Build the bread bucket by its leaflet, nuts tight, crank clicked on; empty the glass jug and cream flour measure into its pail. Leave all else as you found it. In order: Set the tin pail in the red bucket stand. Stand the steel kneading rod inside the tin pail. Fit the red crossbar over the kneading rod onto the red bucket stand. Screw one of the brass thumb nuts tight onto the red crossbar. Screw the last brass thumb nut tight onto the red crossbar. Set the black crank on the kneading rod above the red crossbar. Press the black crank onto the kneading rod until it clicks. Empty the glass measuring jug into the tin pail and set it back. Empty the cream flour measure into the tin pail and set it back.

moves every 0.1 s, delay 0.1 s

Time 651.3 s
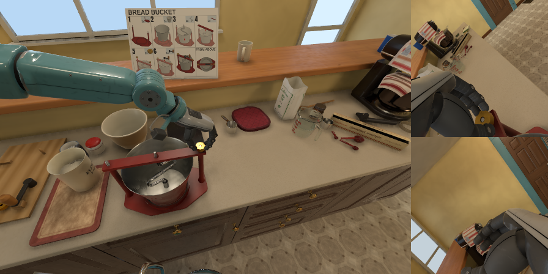C546 R619517332508514599600500492040t515519624i521574625m504574625e630550242 L494596326499600500403499475020t515471624i523437625m507434625e407526298 E505546

L500500502500545500500
L500500502499550499500
L501500502499553500500
L501500502500555500500
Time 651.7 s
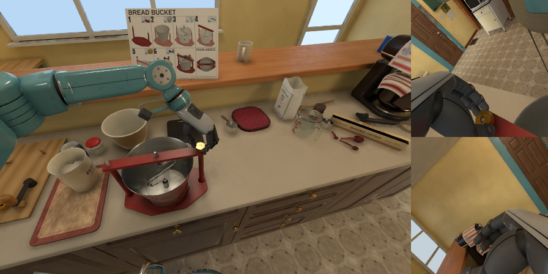C546 R619517332508514599600500491040t515519624i521574625m504574625e630550242 L494596326499600500408499539020t516471624i523437625m507434625e412543301 E505546

L501500501500556500500
L502500501500556500500e558496508
L502500501500556501500
L502500501501556501500
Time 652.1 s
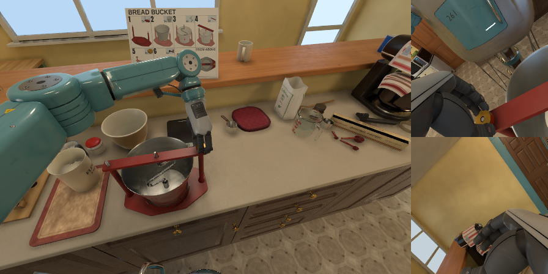C546 R619517332509514599600500491040t515519624i521574625m504574625e630550242 L494596327500600500464500593020t516471624i523437625m507434625e432545306 E505546

L503500500500556501500e552492495
L503500500500556501500e545485493
L503499500501556501500e534480493
L503499499501542501500
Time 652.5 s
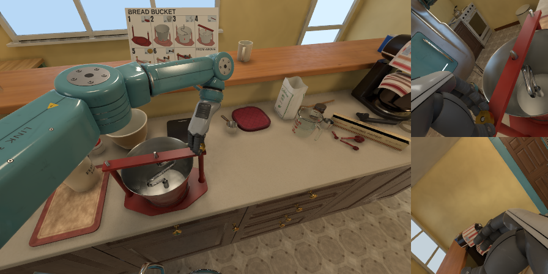C546 R619517332509514599600500491040t515519624i521574625m504574625e630550242 L494596327501600500550499587020t516471624i523437625m507434625e456540304 E505546

L502499499500521501500e510491497
hold
hold
Lt499479493i499509497
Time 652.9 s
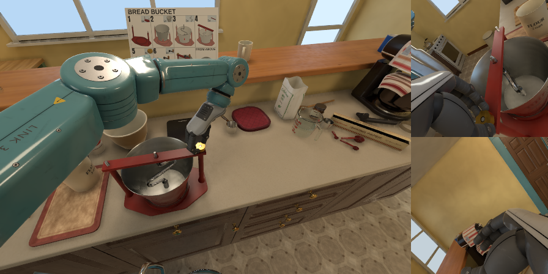C546 R619517332508514599600500492040t515519624i521574625m504574625e630550242 L494596327500600500565500576020t516471624i523437625m507434625e458537303 E505546

Lt499490497i500505498m499505498
Lt500501500i499500500m500500501
Li499499500m500499500
Lt500501500i499498500m500498500
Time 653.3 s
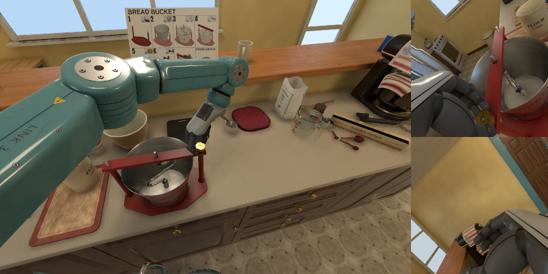C546 R619517332508514599600500492040t515519624i521574625m504574625e630550242 L494596327500600500565500576023t516473624i524436625m506433625e458537303 E505546

Lt500501500i500498500m500498499
Lt499502500i500497500m500497500
Lt499503500i500496500
L500499500i500497500
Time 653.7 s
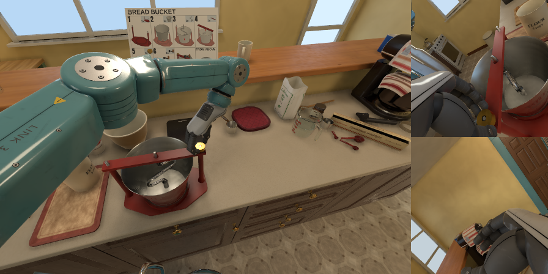C546 R619517332508514599600500492040t515519624i521574625m504574625e630550242 L494596327500600500565500576029t516475624i523432625m507431625e458537303 E505546

Li500498500
hold
L500500500500486500500i500499500m500499500
L500500499500463500500
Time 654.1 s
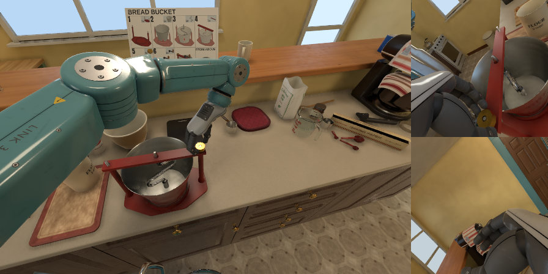C546 R619517332508514599600500492040t515519624i521574625m504574625e630550242 L494595327500600500564500577031t516477624i523430625m507430625e458537303 E505546

L499501499500448500500t499501500
L498500500500443500500e460505507
L499500500500442500500
L500500499500442499500
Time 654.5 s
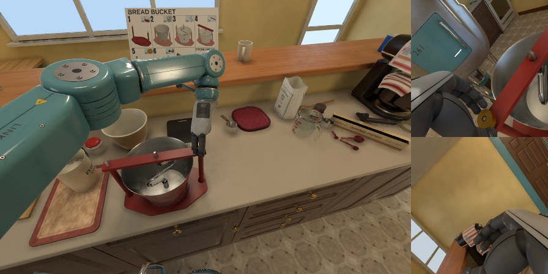C546 R619517332508514599600500492040t515519624i521574625m504574625e630550242 L494595327499600501486499599033t515477624i523429625m507429625e443540306 E505546

L500500499500442499500e438499497
L500499499500442499500
L500499500500442499500e445489489
L500500499500442499500
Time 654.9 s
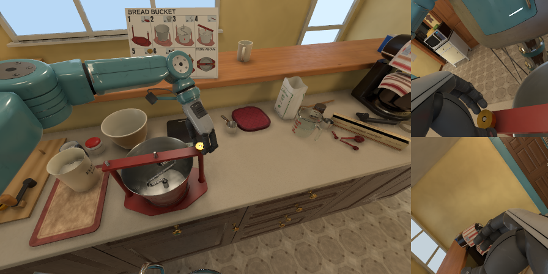C546 R619517332508514599600500492040t515519624i521574625m504574625e630550242 L494596327498600501424498564033t515477624i523429625m507429625e425539305 E505546

L500500499500446499500
L500499499500453499500e475470486
L501499500500458499500
L501500500500463499500
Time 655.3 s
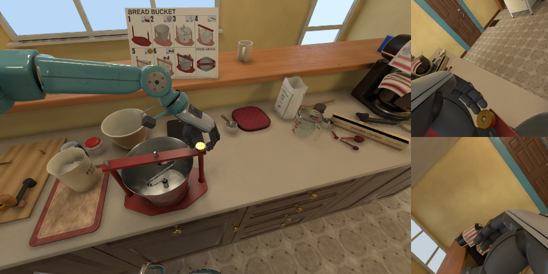C546 R619517332508514599600500492040t515519624i521574625m504574625e630550242 L494595327498600500401498489033t515477624i523429625m507429625e409526298 E505546

L501500499500468499500
L500500498500471500500e511469494
L500500498500472500500e506488498
L500500499500467500500e498510503
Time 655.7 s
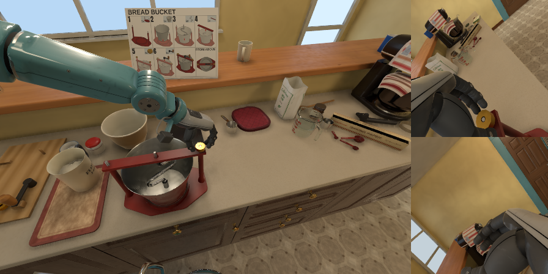C546 R619517332508514599600500492040t515519624i521574625m504574625e630550242 L494596326499600500412499453033t515477624i523429625m507429625e411516296 E505546

L500500501500459500500e501521508
L501499503501453499500
L502499502501448499500
L502499502501444500500t500497500i501503500m500503500e544499512
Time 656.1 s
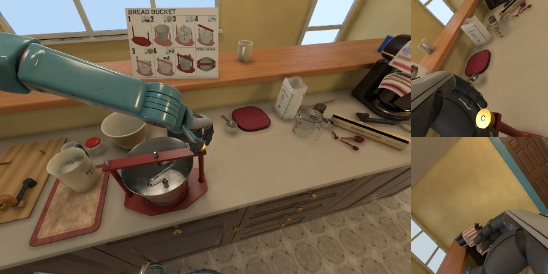C546 R619517332508514599600500491040t515519624i521574625m504574625e630550242 L495596326500600499463499407033t515477624i523429625m507429625e417521300 E505546

L501500501500442500500t500491500i501509500m500509500
L500500501500449501500t500489500i500512500m500512500e548499507
L499501500500469501500t500493500i500506500m500505500
L500501499500495501500t502486496i499504498m499506497
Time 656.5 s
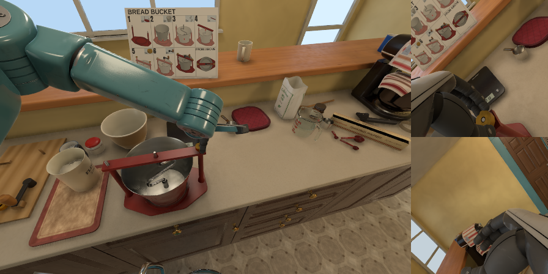C546 R619517332509514599600500491040t515519624i521574625m504574625e630550242 L495595327501600499526499403022t515473625i524437626m507434626e431521303 E505546

L500501498500525500500t504471488i498509495m499512493
L499501499500546500500t505466485i497513494m499516491
L499501499500555500500t503472488i498513495m499515493e451499490
L499500500500556500500t502470487i498514495m499516493
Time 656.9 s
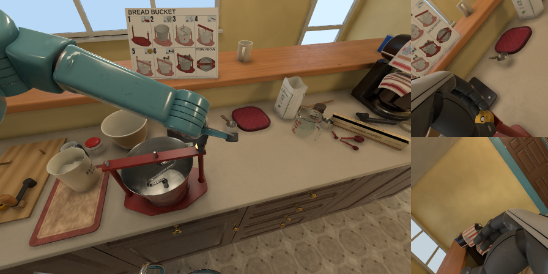C546 R619517332508514599600500492040t515519624i521574625m504574625e630550242 L495596326500600499486499401019t517469624i524437625m506434625e425521302 E505546

L499500500500551500500t502468485i498516494m499517492e465497488
L499500500500546500500i497515494e480492490
L499500500500541500500t501468485
L500500501500536500500t501469485
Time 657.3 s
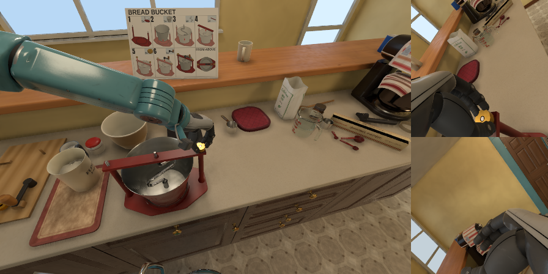C546 R619517332508514599600500492040t515519624i521574625m504574625e630550242 L494596326499600500421499439018t517469623i523437624m506434625e410519297 E505546

L500500502500532499500e492514501
L500500502500532499500e487534504
L500500502500536500500e490552506
L500500502500540500500
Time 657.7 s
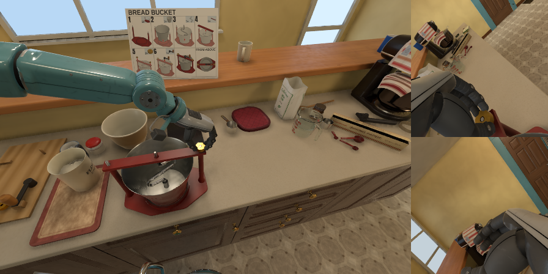C546 R619517332508514599600500492040t515519624i521574625m504574625e630550242 L494596326499600500403499476019t517470623i523437624m505435624e407525298 E505546

L500500502499544500500
L501500502499549500500
L501500502500554500500t500468486
L501500502500557500500e549511513
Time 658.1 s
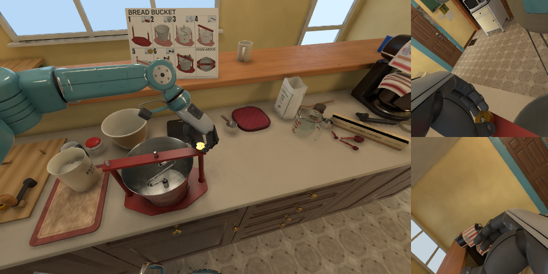C546 R619517332508514599600500491040t515519624i521574625m504574625e630550242 L494596326499600500409499541019t517470623i523437624m505435624e412541302 E505546

L502499501500556500500
L502499501499551500500
L502499501499548500500e552498503
L503499500500546501500t498468486
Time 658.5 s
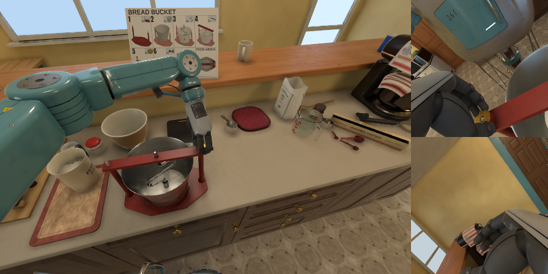C546 R619517332509514599600500491040t515519624i521574625m504574625e630550242 L494596327500600500462500592019t517469623i523437624m505435624e432545306 E505546

L503499500501546501500
L502499500501546501500
L502499500500547501500e536489494
L502499500500547501500t493469485e528482493
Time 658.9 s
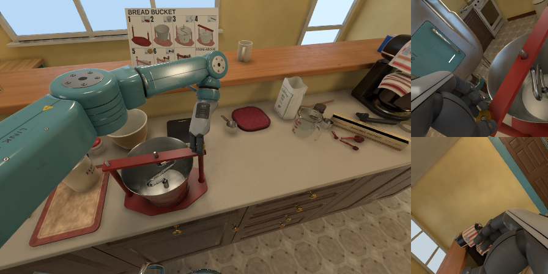C546 R619517332509514599600500491040t515519624i521574625m504574625e630550242 L494596327501600500533499594018t523468623i523435624m504436624e453542305 E505546

L501499500500540501500t489469485i498517494e519481494
L500499500501523501500
Lt483471486i498518494
hold
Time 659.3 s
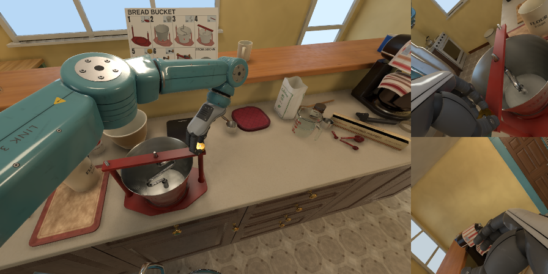C546 R619517332508514599600500492040t515519624i521574625m504574625e630550242 L494596327501600500564499577015t527466622i523435625m503437624e458537303 E505546

L499499500500502501500t481472486
hold
hold
Lt489475489i498515495m502512494
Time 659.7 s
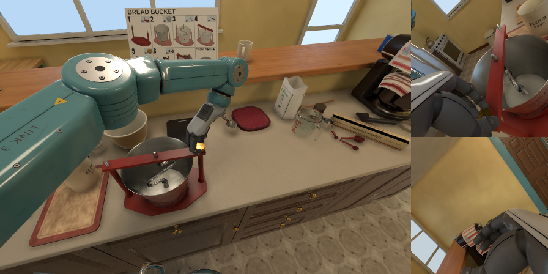C546 R619517332508514599600500492040t515519624i521574625m504574625e630550242 L494596327501600500564500577015t527466622i524435625m503437624e458538303 E505546

Lt495490497i499506498m501505498
L499498500t500501500i500499500m500499500
hold
Lt499502500i500498500m500498500
Lt499502500i500498500m500498500
Lt498505500i500495500m500496500
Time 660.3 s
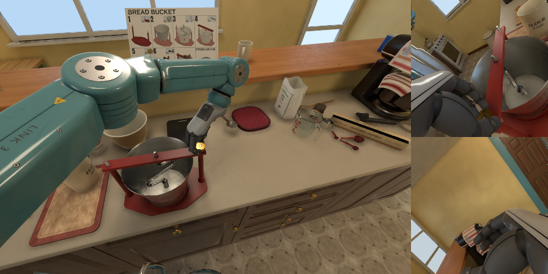C546 R619517332508514599600500492040t515519624i521574625m504574625e630550242 L494596327500600500565500576019t528469623i524434625m503435624e458537303 E505546

Lt492512501i500493500m501490500
Lt490511502m503490501
Lt491508502m503495501
Lt494503501i500499501
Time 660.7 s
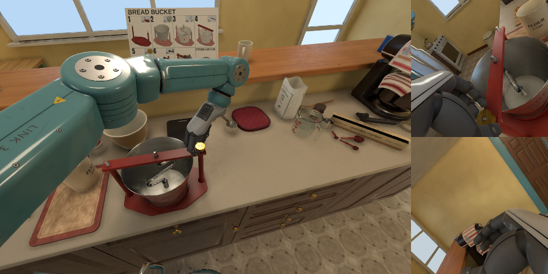C546 R619517332508514599600500492040t515519624i521574625m504574625e630550242 L494596327500600500565500576038t520479624i524426625m505425625e458537303 E505546

hold
hold
hold
L500490500t499500500
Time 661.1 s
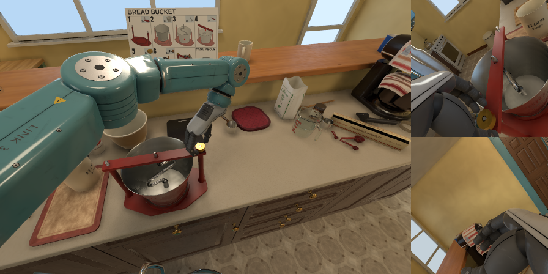C546 R619517332508514599600500492040t515519624i521574625m504574625e630550242 L494596327500600500565500576040t516481625i524426626m506426625e458537303 E505546

L498480500500498500500t499501500i500499500m500499500e498483499
L491476499501491500500e486480501
L483480498500482500500e474484504
L473488497500473500500e460490504
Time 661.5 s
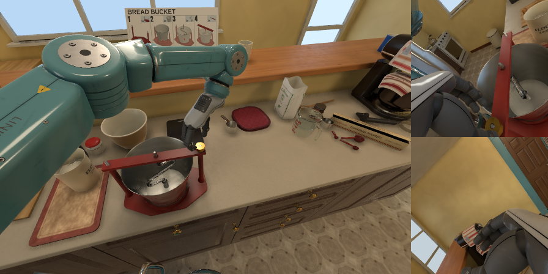C546 R619517332508514599600500492040t515519624i521574625m504574625e630550242 L491587327500600501555499583042t515482625i524425626m506425625e453531304 E505546

L467496496499467500500e450495504
L464499495499464500500e443497501
L463500495500463500500e440498497
L463500495500463500500e438498491
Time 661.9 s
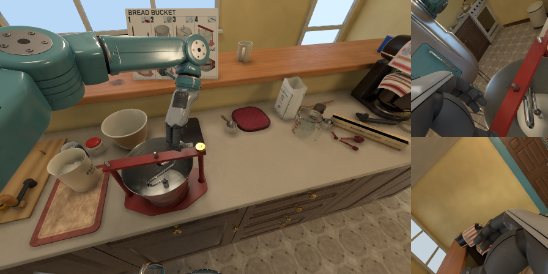C546 R619518333508514599600500492040t515519624i521574625m504574625e630550242 L476587325499600501508499600042t515482625i524425626m506425625e430529305 E505546

L463500495499463499500e441497487
L463500494499463500500
L463500495500463500500
L464500495500463500500
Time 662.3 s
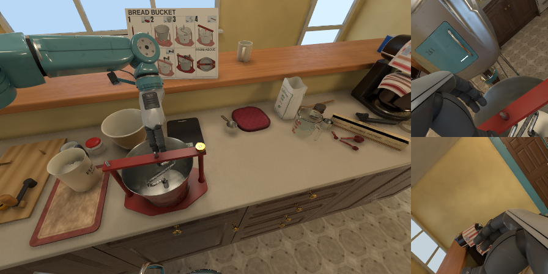C546 R619518332508514599600500492040t515519624i521574625m504574625e630550242 L461586323499600501456499590042t515482625i524425626m506425625e405528297 E505546

L464500495499463500500e448501467
L463500495499463500500e451499462
L463500495500463500500e454502459
L464499495500463500500e457505455
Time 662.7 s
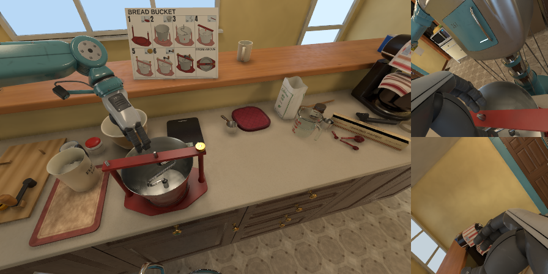C546 R619517332508514599600500492040t515519624i521574625m504574625e630550242 L448586321499600500420499560042t515482625i524425626m506425625e389528287 E505546

L464500495500463500500e463507455
L464500495500463500500e467510453
L464500495500463500500
L463500495500463500500
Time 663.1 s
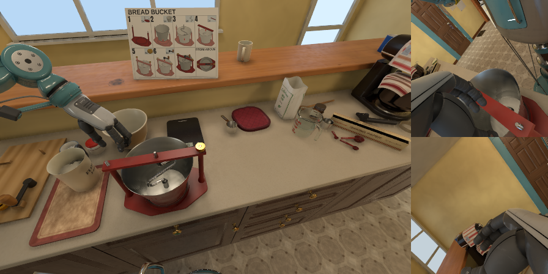C546 R619517332508514599600500492040t515519624i521574625m504574625e630550242 L433586319499600500400499510042t515482625i524425626m506425625e373531268 E505546

L463500495500463500500
L464500495500463500500
L464500495500463500500
L464499495500463500500
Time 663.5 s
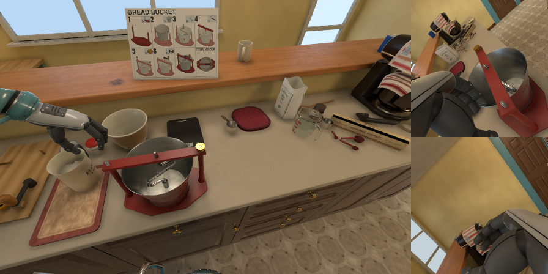C546 R619517332508514599600500492040t515519624i521574625m504574625e630550242 L417586317499600500410499457042t515482625i524425626m506425625e364540247 E505546

L463501495500463500500
L460506495500463500500e500523464
L457512495500463500500e502523465
L453521494500463500500e504520467
